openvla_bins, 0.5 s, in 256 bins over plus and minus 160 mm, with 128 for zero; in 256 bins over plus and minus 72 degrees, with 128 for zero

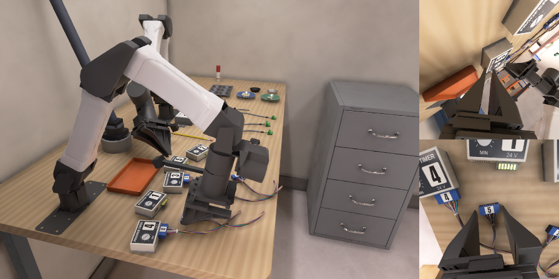R -53 175 669, -20 86 47, 13 -45 88, 45. L -129 41 880, 30 88 -37, 71 -46 -53, 12. Camera 478, 1 -89 -45

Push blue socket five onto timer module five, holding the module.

127 132 128 128 129 128 140 128 128 128 128 128 128 41
